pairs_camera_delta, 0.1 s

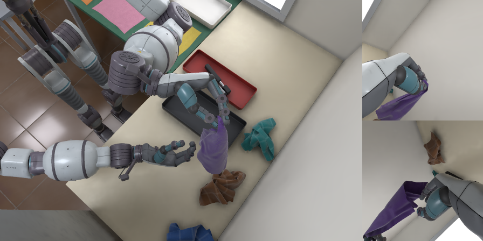R 15 88 846, 67 -47 -57, 74 38 55, 26, tips 22 36 153, 30 81 154, 6 83 154. L 90 -1 590, 57 82 -9, -82 54 -20, 0, tips 21 -51 153, 30 -67 154, 7 -62 154. Base. Camera 1047, 0 -34 -94

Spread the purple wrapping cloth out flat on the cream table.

R: position x=+16 y=-3 z=-5 rotation rx=+5.1 ry=-2.2 rz=-3.4 grip=-5 thumb thumb_x=+0 thumb_y=+5 thumb_z=-1 index index_x=+0 index_y=-3 index_z=-1 middle middle_x=+0 middle_y=-2 middle_z=-1 | L: position x=+0 y=+0 z=+1 rotation rx=+0.0 ry=-0.1 rz=+0.1 thumb thumb_x=+2 thumb_y=-14 thumb_z=-5 index index_x=-1 index_y=+11 index_z=-4 middle middle_x=+0 middle_y=+3 middle_z=-1 | base forward=+0 left=+0 turn_left=+0.0
